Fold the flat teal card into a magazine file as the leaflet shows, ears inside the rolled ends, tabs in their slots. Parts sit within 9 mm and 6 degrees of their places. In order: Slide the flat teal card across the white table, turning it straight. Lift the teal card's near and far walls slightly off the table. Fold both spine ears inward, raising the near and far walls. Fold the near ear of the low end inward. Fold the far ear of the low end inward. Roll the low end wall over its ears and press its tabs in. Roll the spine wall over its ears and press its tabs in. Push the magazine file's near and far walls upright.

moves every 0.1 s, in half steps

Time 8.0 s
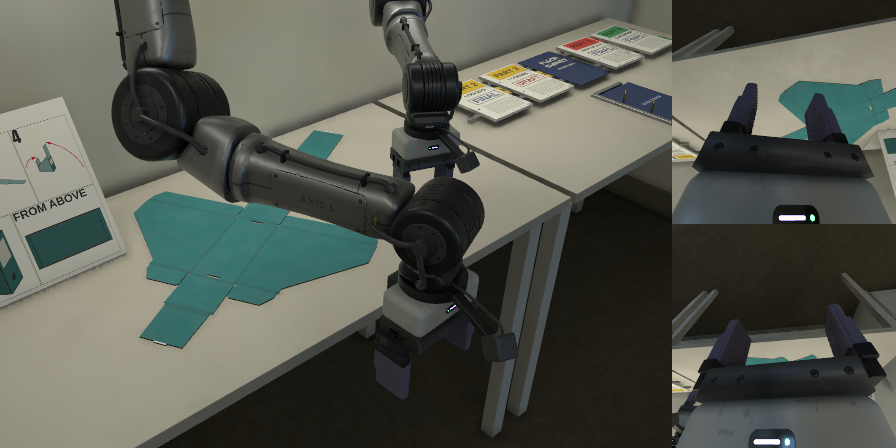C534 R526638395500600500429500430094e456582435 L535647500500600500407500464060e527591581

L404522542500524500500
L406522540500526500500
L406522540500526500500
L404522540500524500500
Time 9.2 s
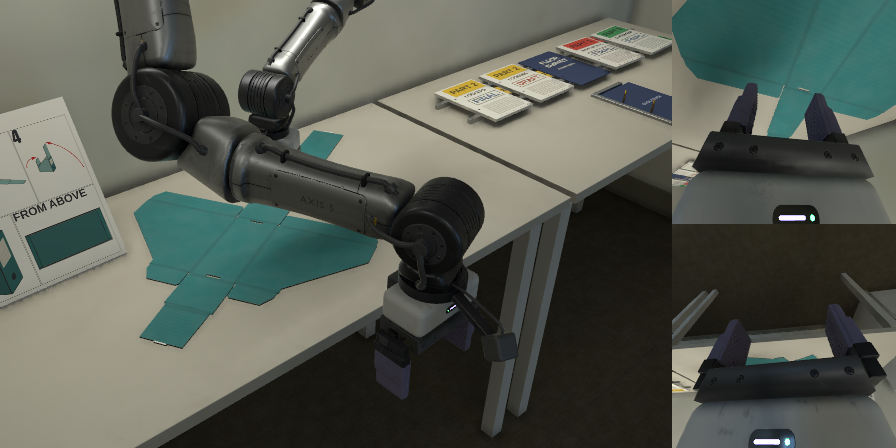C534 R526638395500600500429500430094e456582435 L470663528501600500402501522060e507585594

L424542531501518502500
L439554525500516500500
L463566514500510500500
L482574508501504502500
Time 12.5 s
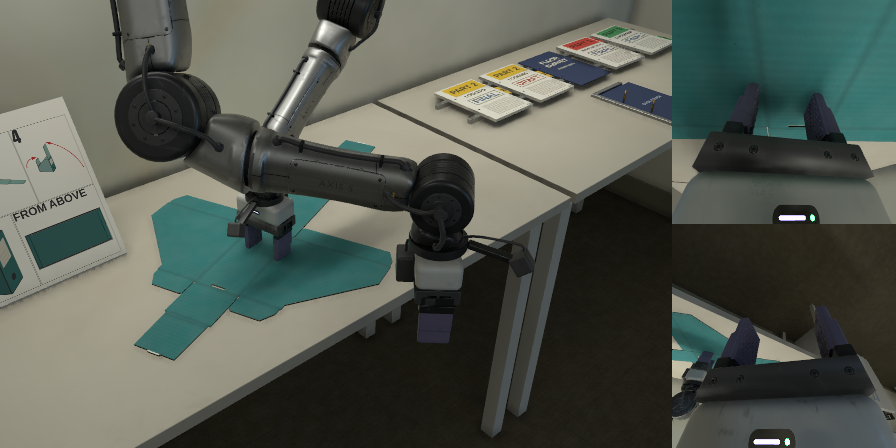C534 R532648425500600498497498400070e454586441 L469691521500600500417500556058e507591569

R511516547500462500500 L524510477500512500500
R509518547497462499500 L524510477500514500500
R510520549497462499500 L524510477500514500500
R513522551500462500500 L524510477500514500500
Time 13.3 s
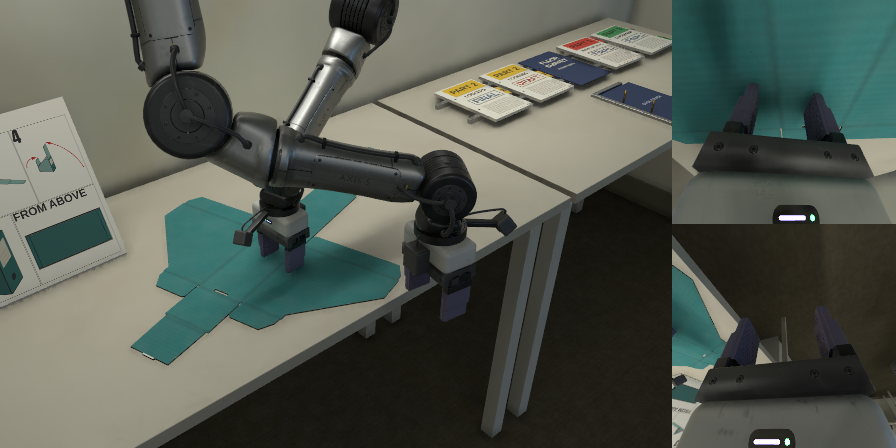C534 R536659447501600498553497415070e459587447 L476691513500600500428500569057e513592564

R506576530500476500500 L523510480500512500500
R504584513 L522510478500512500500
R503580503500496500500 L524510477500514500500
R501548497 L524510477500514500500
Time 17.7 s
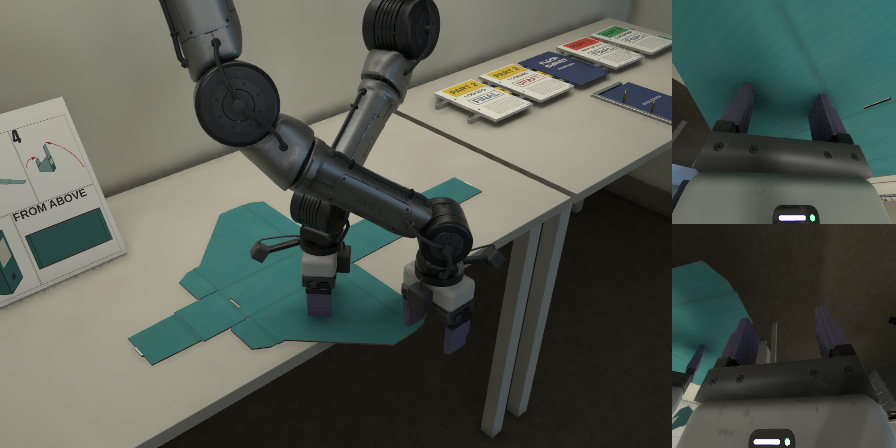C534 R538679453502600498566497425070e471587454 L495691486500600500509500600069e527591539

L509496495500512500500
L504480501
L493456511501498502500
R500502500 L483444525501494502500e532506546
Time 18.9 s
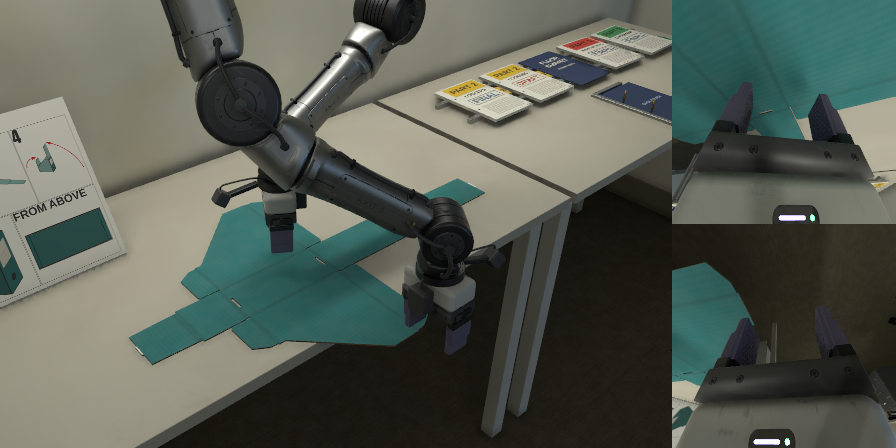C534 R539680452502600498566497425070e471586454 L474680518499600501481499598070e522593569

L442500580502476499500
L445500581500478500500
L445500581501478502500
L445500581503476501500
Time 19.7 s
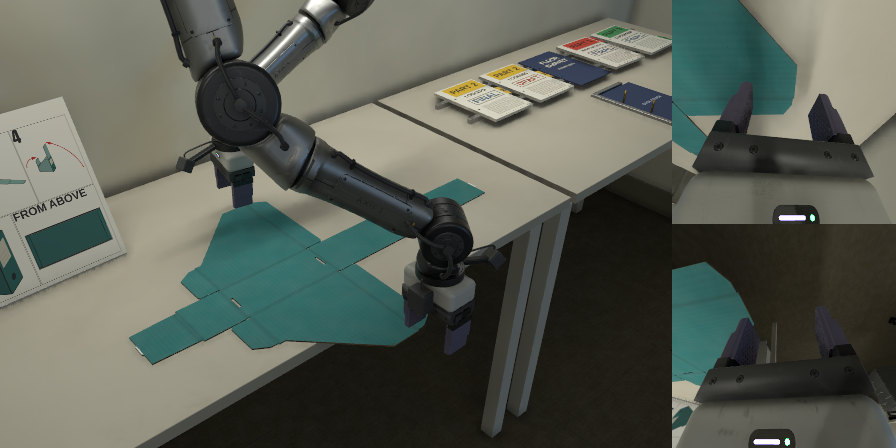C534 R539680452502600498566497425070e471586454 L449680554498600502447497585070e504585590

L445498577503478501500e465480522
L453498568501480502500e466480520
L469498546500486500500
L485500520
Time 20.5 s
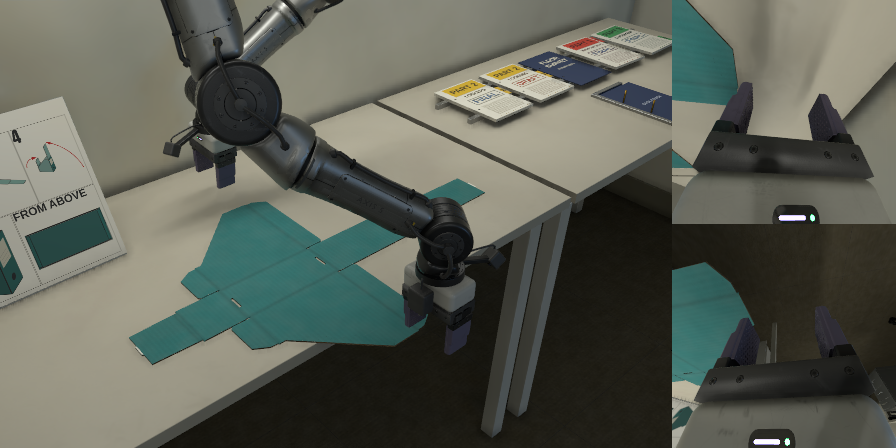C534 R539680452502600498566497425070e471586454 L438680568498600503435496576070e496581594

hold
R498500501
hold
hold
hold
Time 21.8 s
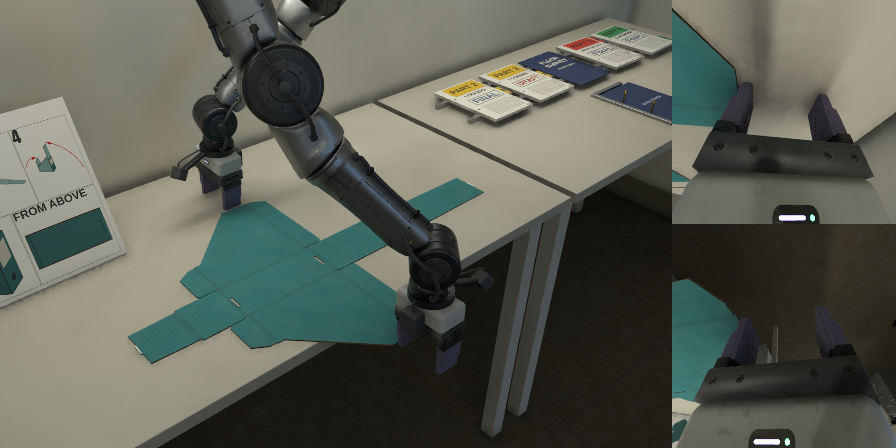C534 R536692455502600498566497425070e483584462 L441691567498600502435497576069e493584582

R495494504 L508504487
R500486500 L511504484
R501474497 L512498485
R498462501500500500500 L509490489
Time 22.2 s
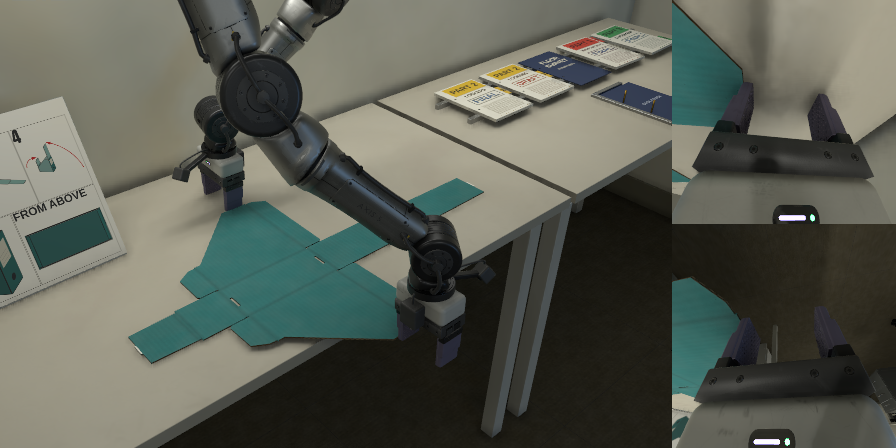C534 R537687455502600497566496425068e477586460 L442691565497600503435496576068e494584583

R492450509 L506476492
R486442515 L504462494
R483438518 L508448491
R482438521 L510440486
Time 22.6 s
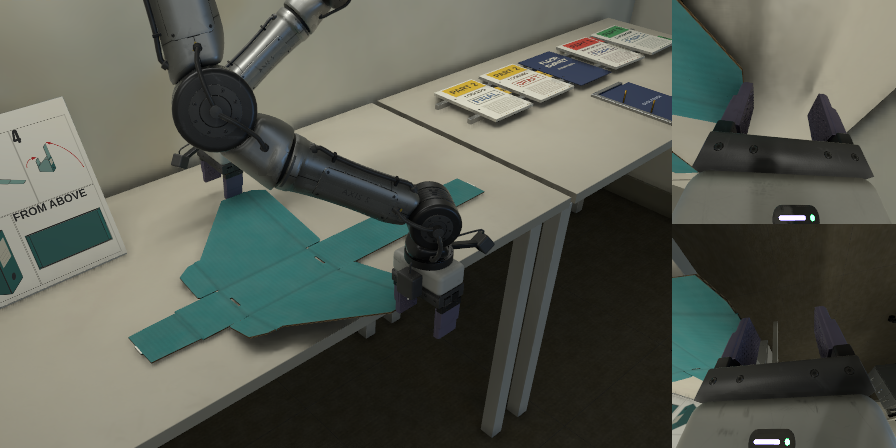C534 R535674457502600497566496425068e464588454 L442682564497600504435495576068e498583591

R479438526 L515436482e533494544
R476440529e454502483 L518434479
R475444532 L521436474
R474454530 L524438471
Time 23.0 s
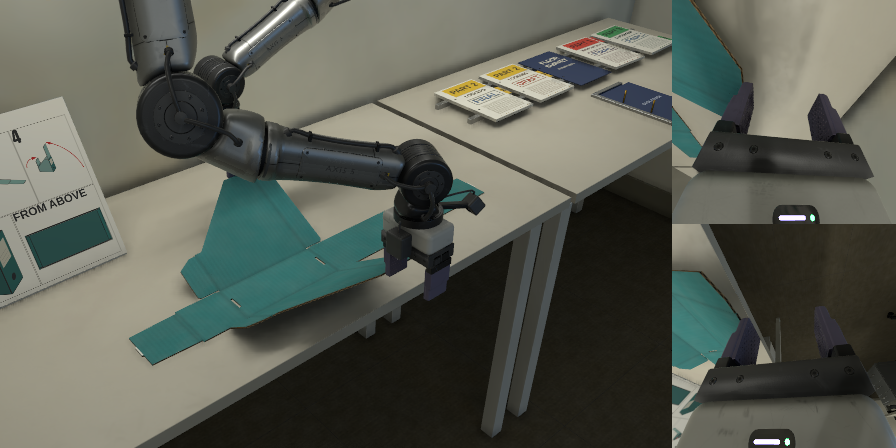C534 R531662462502600497566496425069e454589451 L445669561497600503435496576068e504581600

R489494512511500509500 L528440470
R510536491520500516500 L526452470497500499500
R520556479521502518500 L511492488489500491500
R520556479521500518500 L493534511482500485500
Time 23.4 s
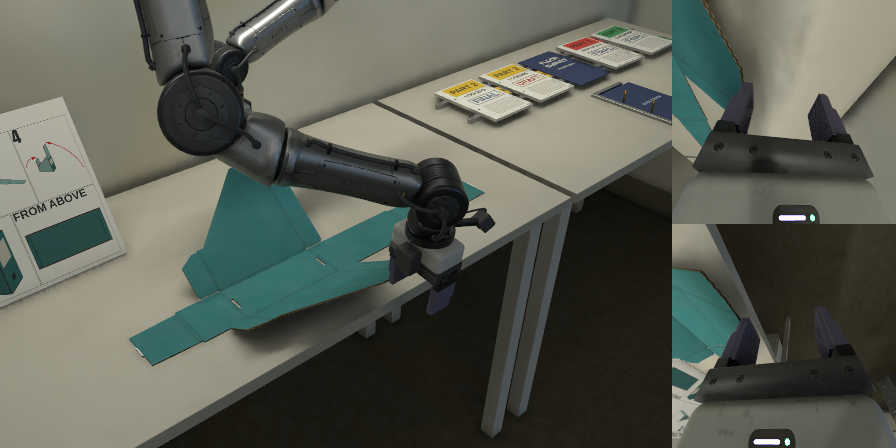C534 R532668460492599509565513425069e460588451 L448662557501600498435502576069e506580604

R516544480521500518500 L482552523479500482500
R518526479518500515500 L482552521479500482500
R513510487 L482536521480500485500
R505502496503500501500 L483520518485500488500
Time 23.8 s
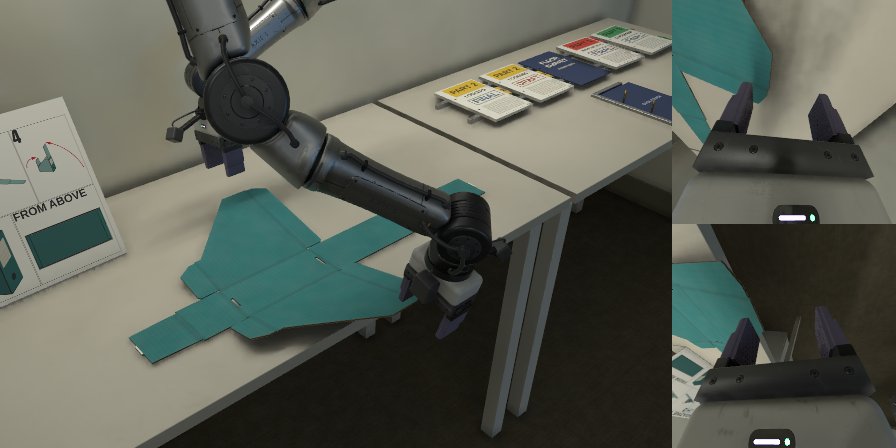C534 R536673456483597519564526427070e474585452 L445671561513598485436520574070e499580600

L486510515491500492500
L492504509494500496500
hold
hold
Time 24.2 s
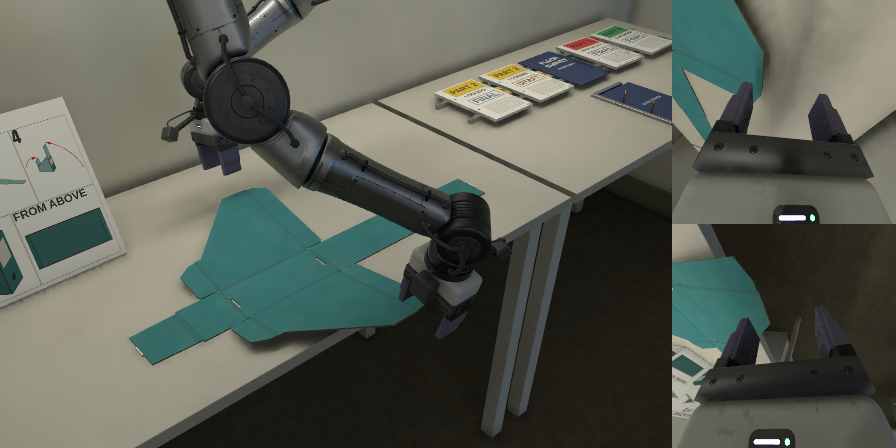C534 R536673456483597520564526427070e474585452 L443673563517597480437526573070e496580598

hold
hold
R497500497500502500500 B500500501
R492500494 L498500501500502500500 B501502504
R484500489500504500500 L498500501500504500500 B501503508
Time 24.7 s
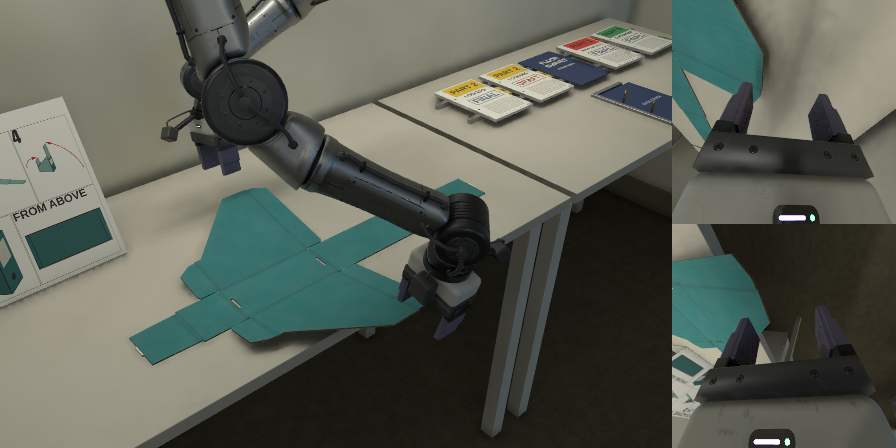C534 R535673456483597520563526427070e474585451 L443672563517597480437526573070e496580598

R480500484500506500500 L500502500500506500500 B500505513
R471500482500506500500 L496500501500506500500 B500506516
R470500478500508500500 L498500501500506500500 B501507518
R470500474500508500500 L500500500500508500500 B501508520
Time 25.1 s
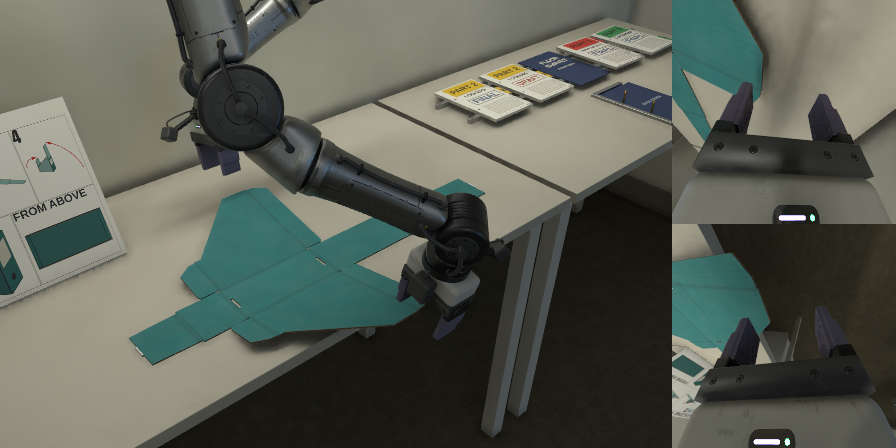C534 R535673456483597520563526427070e473586449 L443673563517597480437526573070e495580600

R468500475500508500500 L500500500500508500500 B500508520
R467502482501508502500 L495500504500508500500 B501507519
R471502482500506500500 L494500502500508500500 B502506517
R482498478500506500500 L501500496500506500500 B501505514
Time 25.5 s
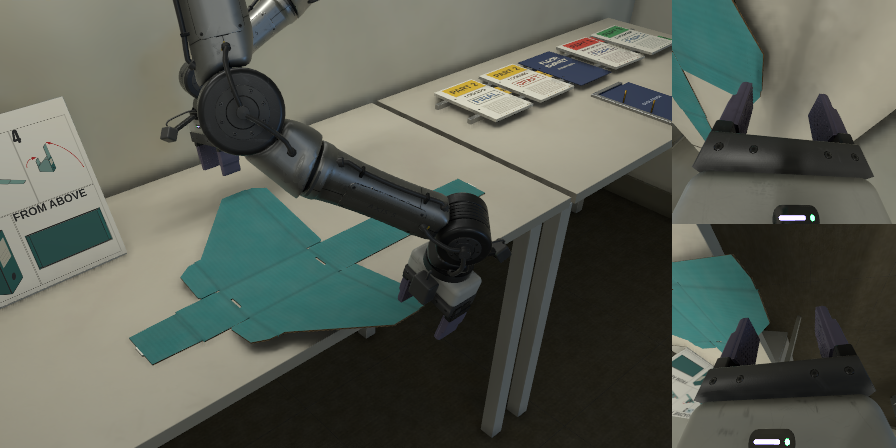C534 R535673456483597519563526427070e473586448 L443673563517597480437526573070e494580603

R483500487 L500500500 B500504510
R488502496 B500503506
hold
hold
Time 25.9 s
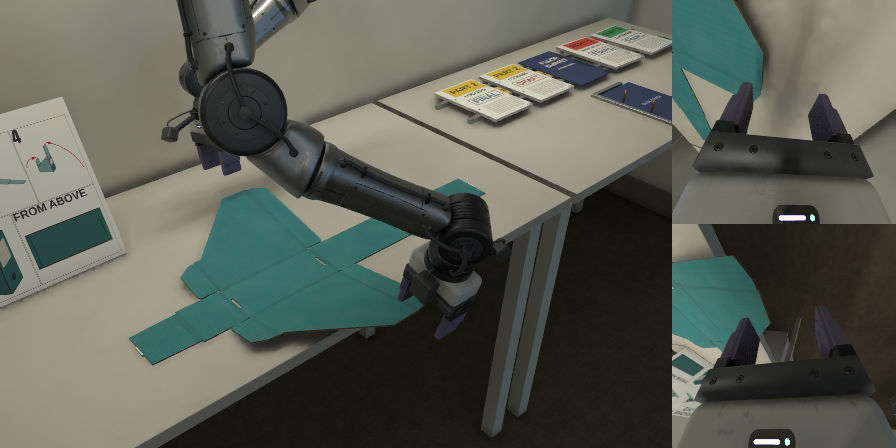C534 R535673456482596520563526427070e473586447 L443673563517597481436526573070e493580604

hold
hold
hold
R505522534506500504500 L534524495494500496500
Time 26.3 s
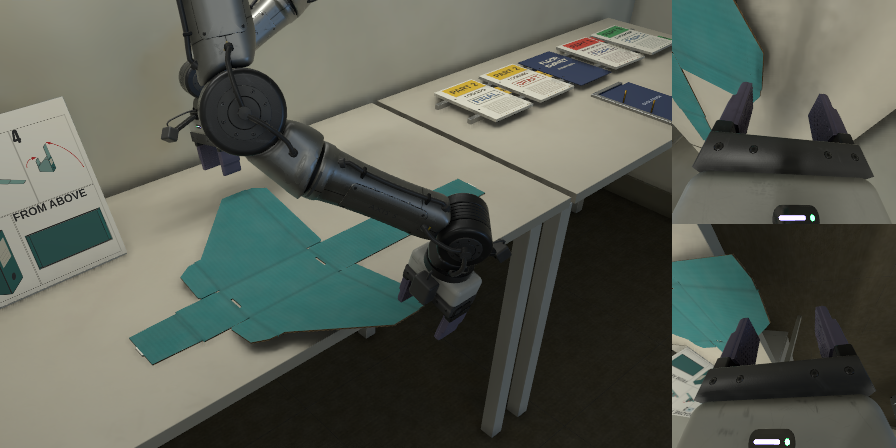C534 R535673457482596520563527427070e473586447 L443673563517596480436526573070e493580604

R508546569511500509500 L569546492489500491500
R514554586511500509500 L587554494487500487500
R507548578511500509500 L578550493488500489500
R491536562511500509500 L562538484489500491500
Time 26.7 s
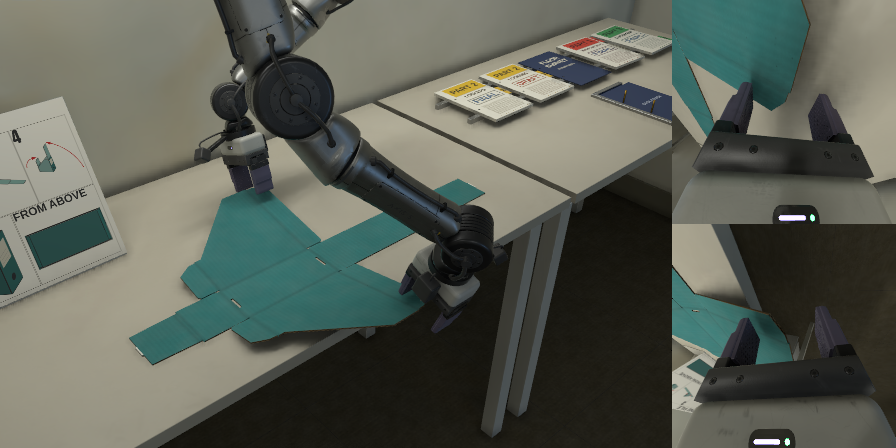C534 R536684474475592529561538430070e486587460 L461684561525592471439538570070e500584601

R484520547509500508500 L551522477491500492500
R479500539 L537500473
R475482532501500502500 L527480472
R477458525 L519458475
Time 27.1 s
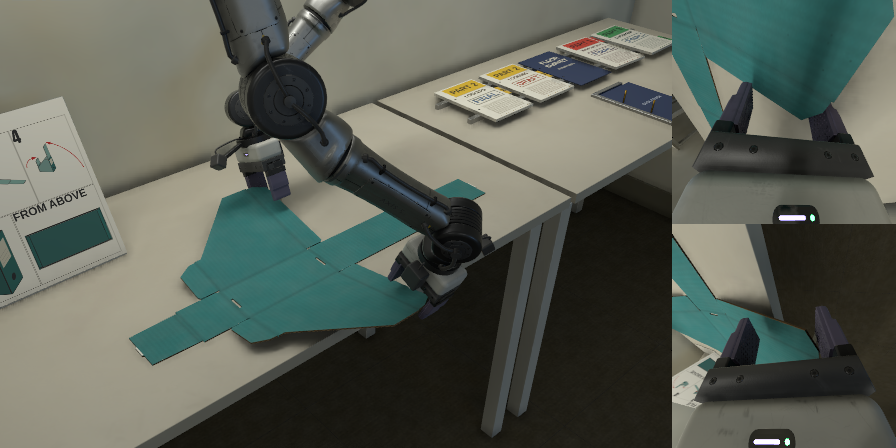C534 R533684482473591532560542432070e484588464 L468684556527591469440542568070e506585602

R481440519 L516440478499500498500
R480432521 L520432477e532492538
R477434527 L521434474
R475438532 L528438470
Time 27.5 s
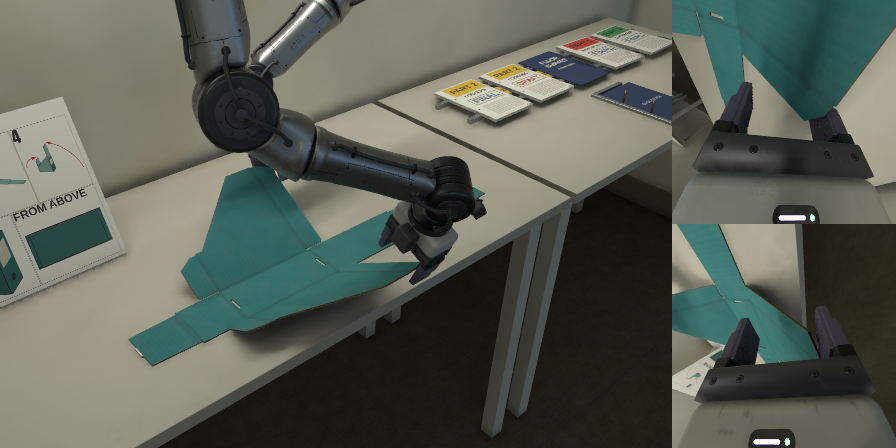C534 R528668487473591531560541431070e469591459 L473668550528591468441542569070e512584610

R470442535 L530442465
R464448539 L534446461
R463452542 L534450457500500500500
R464458539497502499500 L534458461503500503500
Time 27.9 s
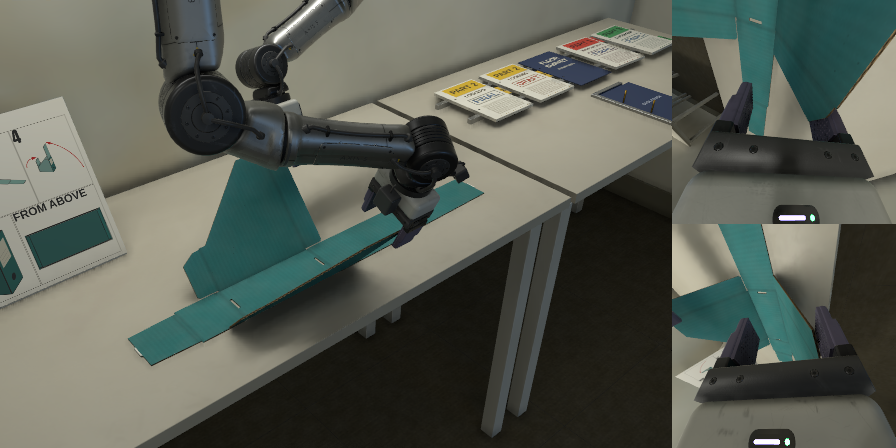C534 R521657495473591531560541431070e459592459 L480657542527591469440541569070e516583613

R471466535494502494500 L527468468506500506500
R483482518 L516482480
R494494506
hold
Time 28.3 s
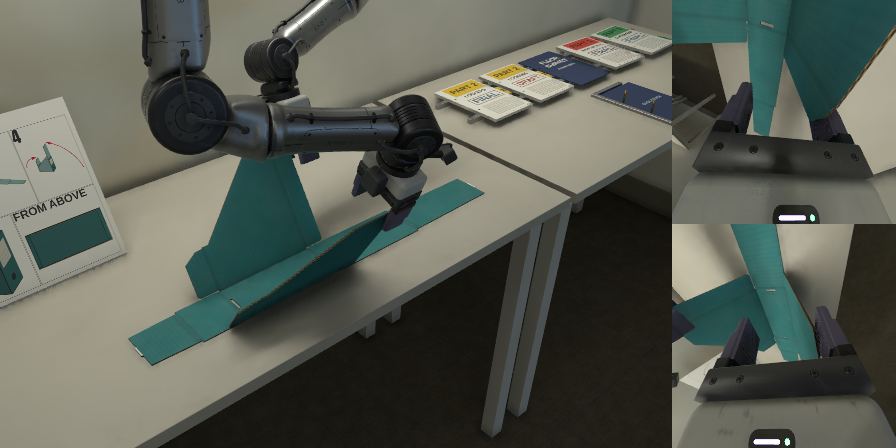C534 R517653499476593529561537430070e453592460 L483653538525593471440538570070e519583613

hold
R497500503497500499460 L501500497503500503460
R496498506494500496460 L504498494506500504460
R494498508494500496460 L506496492506500504460
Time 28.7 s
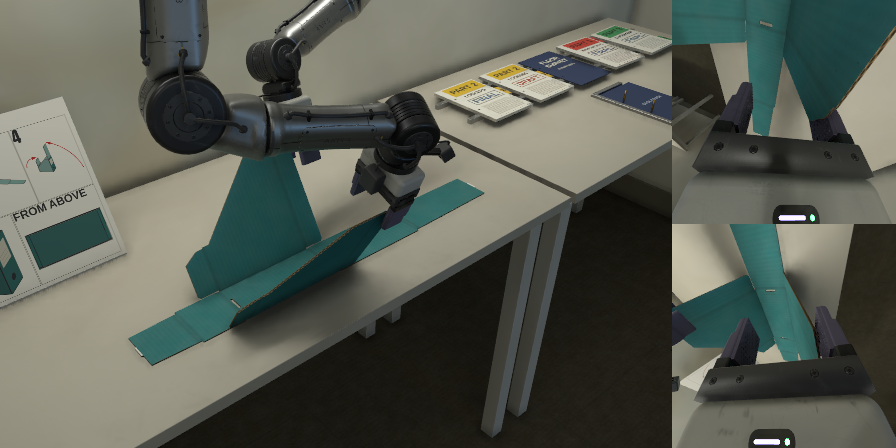C534 R517653500477594526561535429070e452592461 L484653538523594474439534571070e519584612

R492496509494500496500 L506496492506500504500
R492496509494500496460 L508496491506498504500
R492498507494500496460 L506498492506498504460
R492498507494498496460 L507498489506500506460
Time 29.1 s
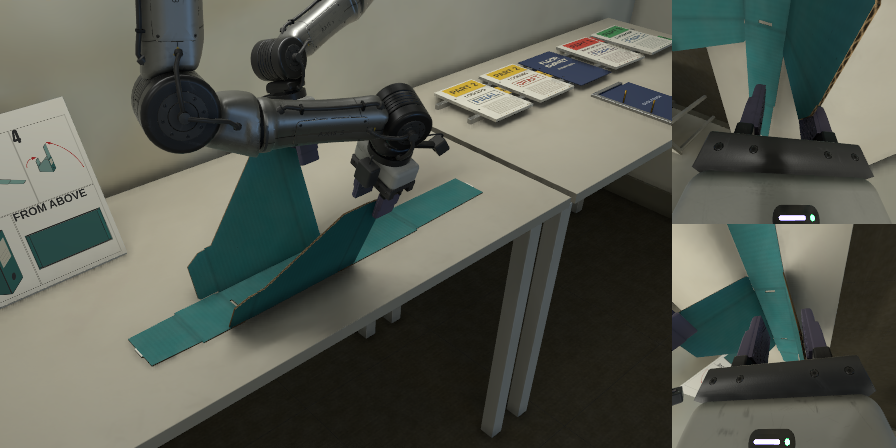C534 R515652501481596522563529428036e450592461 L485652536519596478437529572038e519584611

R489498510494498494460 L510496486506502506460
R486496515490496489500 L513494483511504509466
R480494521487494487500 L516496480515506512500e521512474
R478494524485492486500 L520494477516508511500
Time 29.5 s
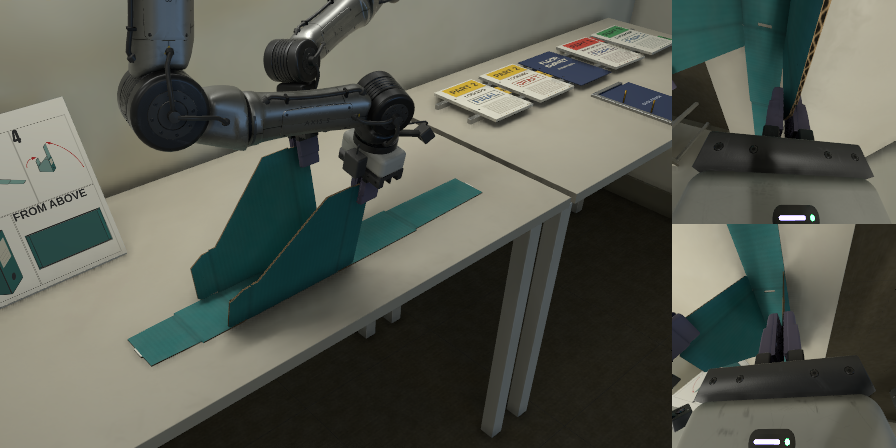C534 R512651505488598513567518428003e446591462 L488651532511598486438518577003e522586608

R484494520487490485500 L520494479516510510500
R492498509500482494500 L506498492506518500500
R503502495511474503500 L493502504494526489500
R510504486517470507500 L489502512491530484500
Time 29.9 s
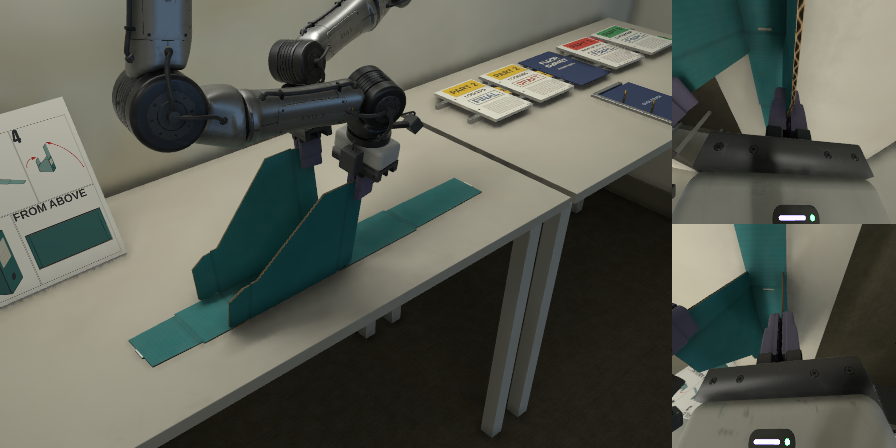C534 R511651506489598513578517440002e445591461 L489651531512598487451517586002e526587604

R510504486519468506500 L489502512492532484500
R508502487518468504500 L489502510494532483500
R506502487518468503500 L489502510494532483500
R504504488517468501500 L488502508496532482500
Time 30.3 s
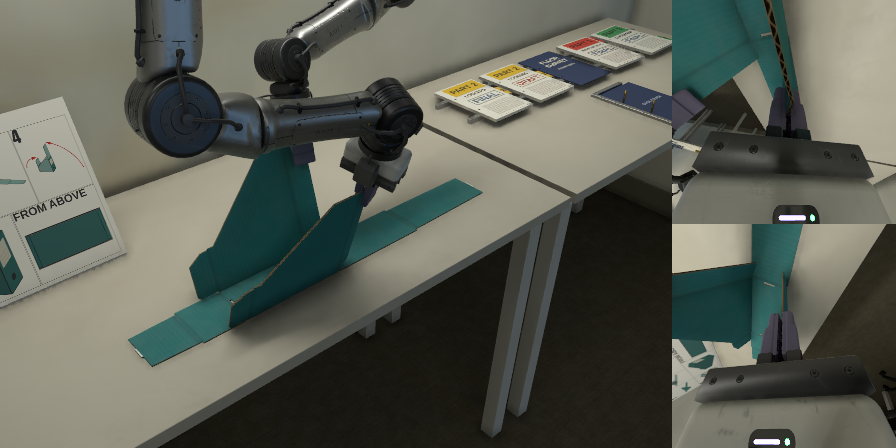C534 R513651503481595524589527463002e451590454 L486651533520595477476527593002e527587605

R504504488516468499500 L489504506499532484500
R503504489516468499500 L489502506501532483500
R502504487516468499500 L489502506500532481500
R502504487516468499500 L489502506498532482500
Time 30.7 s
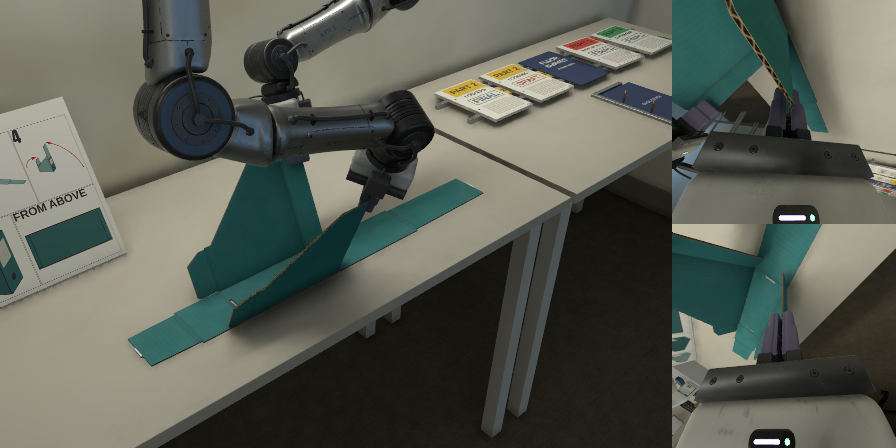C534 R513652500474592531595530489002e455588449 L484652534527591470502531595002e528588603

R503502489516468497500 L489502506501532483500
R499502492513468496500 L490502501506530485500
R496500493512468492500 L491500497508532487500
R494500494511468490500 L492500496509532489500
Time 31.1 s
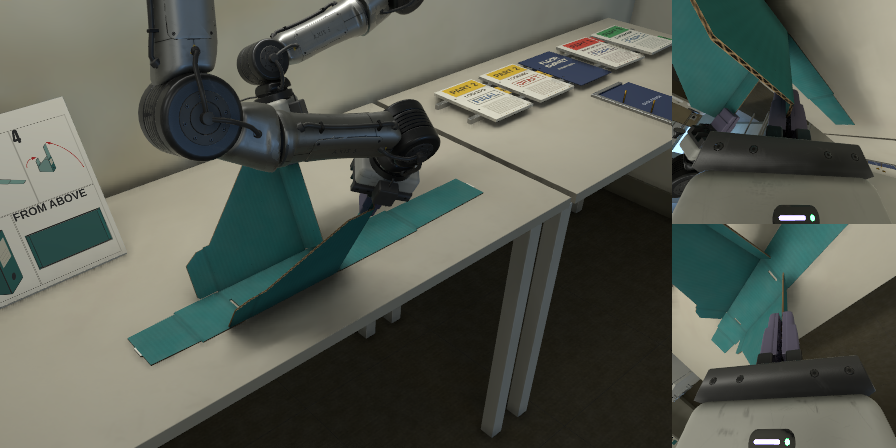C534 R513652499470589535595526515002e458587445 L482652534530589466528526592002e529589600

R494500494509468489500 L494498496509532489500e511506477
R494500494509468489500 L492498496511532488500
R496500493509468489500 L492500496511532488500
R494500494509468489500 L492500496511532490500
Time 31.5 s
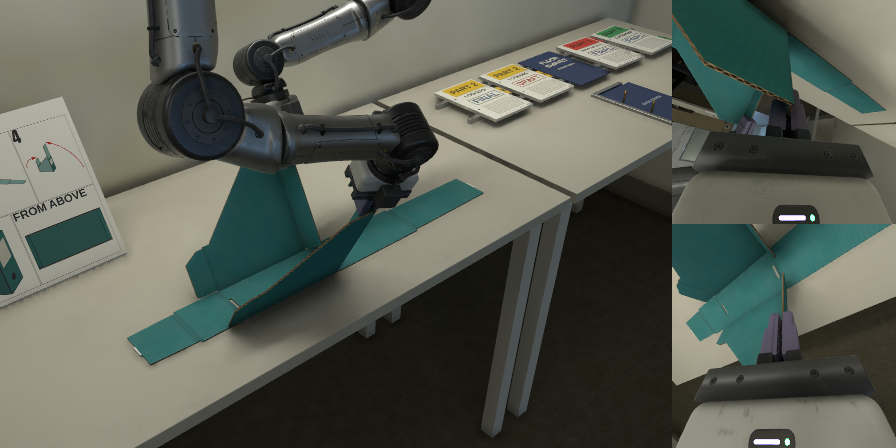C534 R511652497469588536591516539002e459585441 L480652533531588465551516584002e530590596

R494500494508468487500 L494500496511532490500
R494500494508470487500 L494500494511530490500
R494500494508470487500 L492500494511530490500
R494498496508468485500 L494500494513532489500
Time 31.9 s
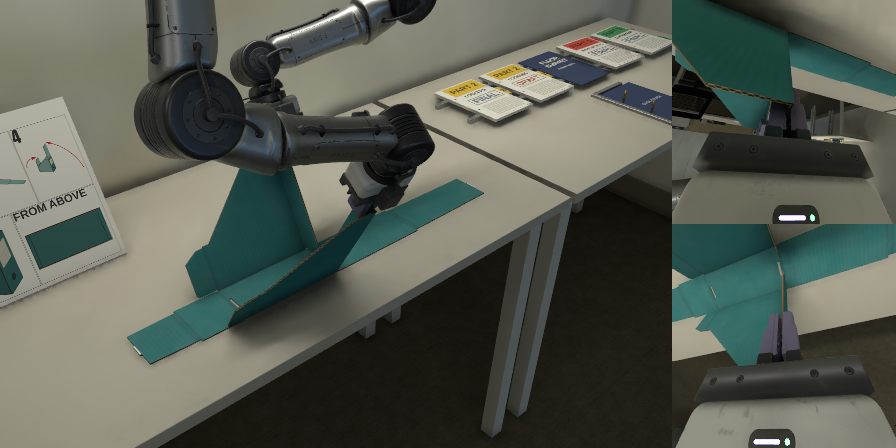C534 R510652496469588536580504559002e460584438 L479652532531588464570504571002e531591592

R496500495507472489500 L494500496510528492500
R506504492503496501500 L493504504499506498500
R514506491498518513500 L492506515487482504500
R519506494496528520500 L494508521481472506500
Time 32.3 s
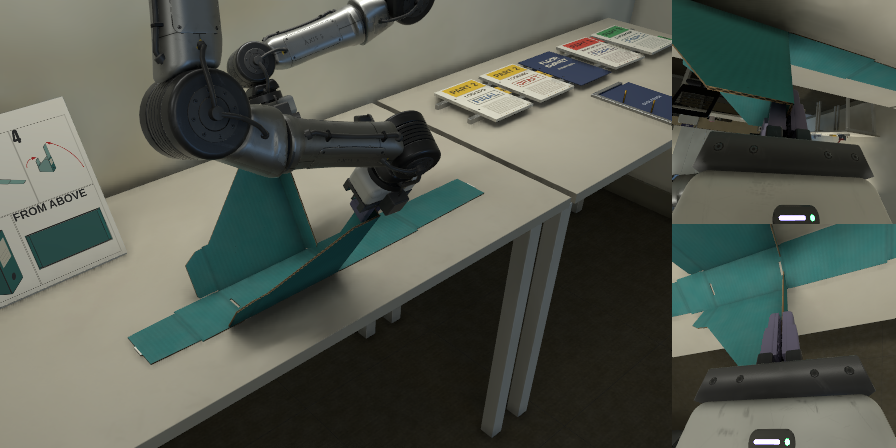C534 R511652495465585540581506558002e461583437 L478652533534585460569506572002e530591592

R519508494494528521500 L494508521480470509500
R518508492494528521500 L494510521480472509500e485496518
R520510489495528523500 L492510521480472509500e485498513
R520512489495526523500 L492512521480474509500
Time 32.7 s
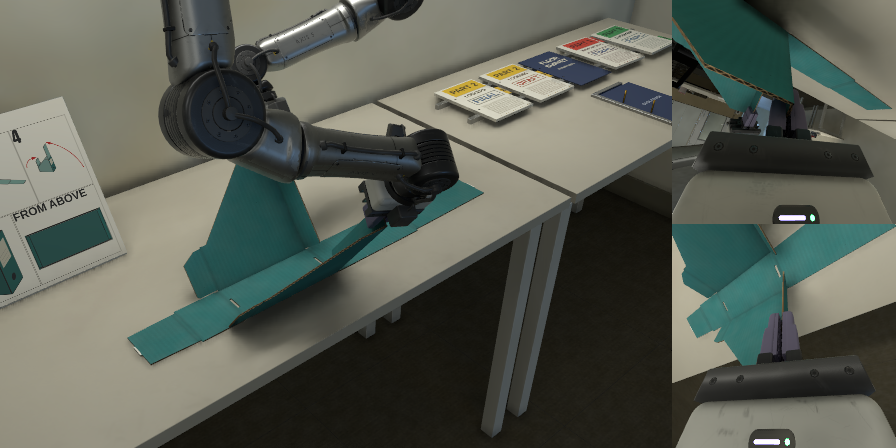C534 R516654493460579546589523539002e466585441 L477654538539580454551523583002e526590596

R520512489495526523500 L492514521478474509500
R520514489495526523500 L492514521478474509500
R520512489495524523500 L494512519480476509500
R513508494496514514500 L496508512489486506500
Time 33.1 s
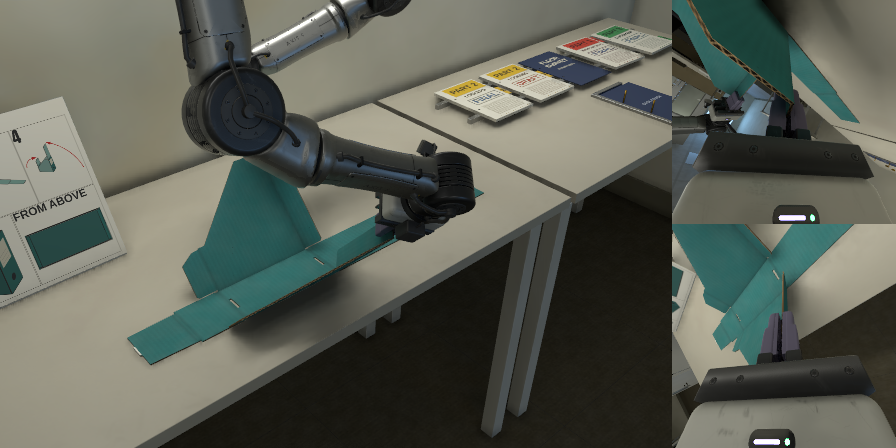C534 R520657491455573552589540521002e471586444 L475657542544573449534539585002e522589599

L497504505497496503500
hold
hold
R501502497500502500527 L498502501497498499527
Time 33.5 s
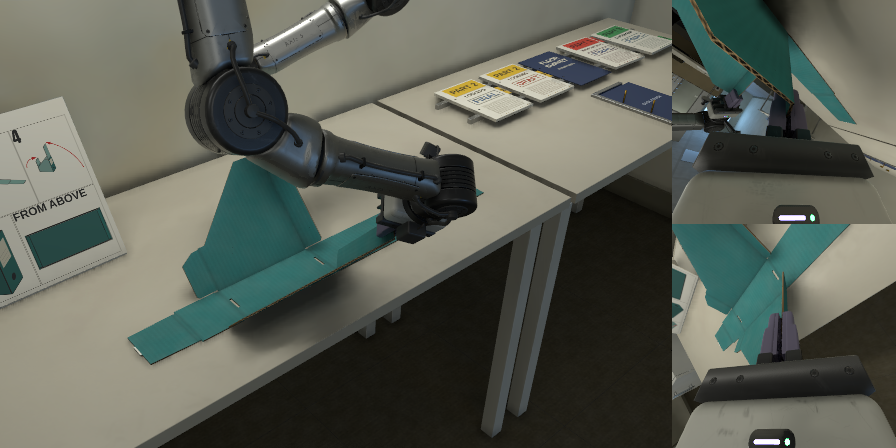C534 R520657491455573552589540521002e472586445 L475657543545573448533540585002e521589599

R505504496501502504500 L497504503496498499500
R505504496501502504500 L497504503496498499500
R506504498501502504500 L499504504496498499500
R503504497501502504500 L496504506496498499500
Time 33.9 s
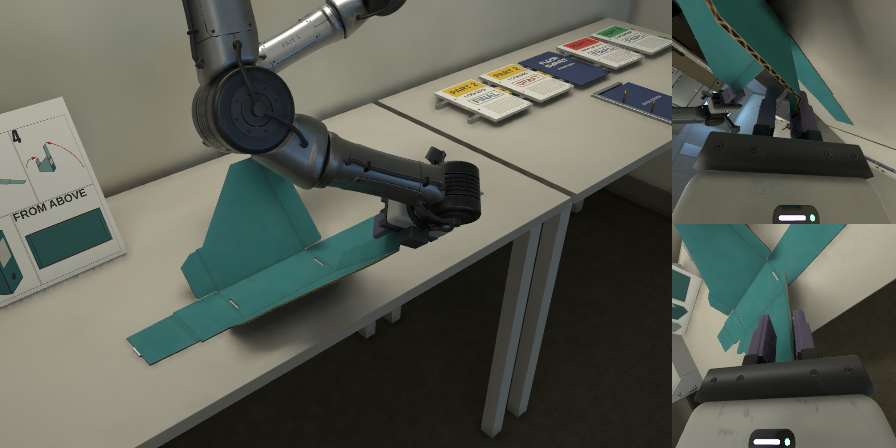C534 R521658490453570554588543520029e474586445 L474658543546570446532544584024e519589599

R503504497501502504500 L496506506496498499500
R505504496502502506500 L497504505496496499500
R505504496502502506500 L497504505496496499500
R505504496501504504500 L497504505496498499500
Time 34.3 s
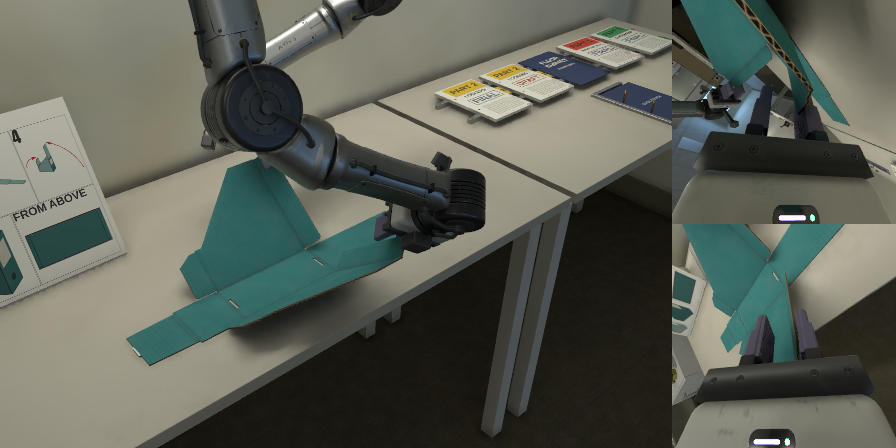C534 R522659489452568555587546519029e476586447 L474659545548568445530546583029e518589599

R506502492501504504500 L494500508496498499500
R518482477501500504500 L480482521
R532462464 L468464536497500499500
R539456458501500502500 L464456544497500499500
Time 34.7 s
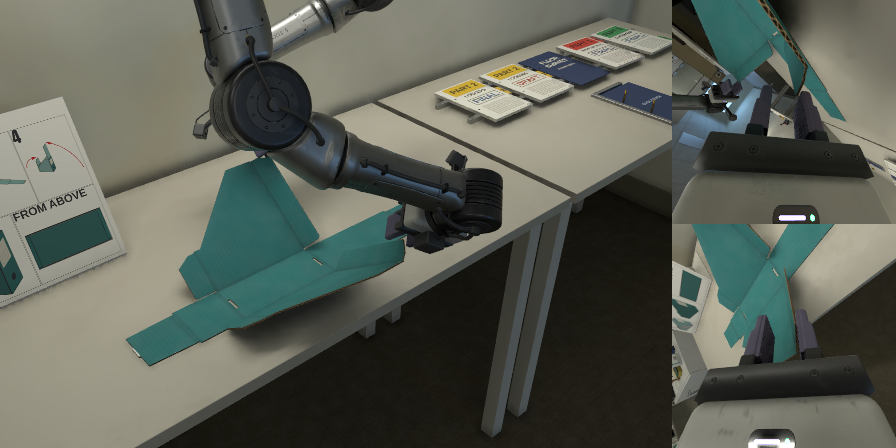C534 R527654483451566556586548518029e479584444 L469654550549566443530548582029e515587602

R534460461 L468460538
R522474476 L478474524499500498500
R509488489 L489488510
hold
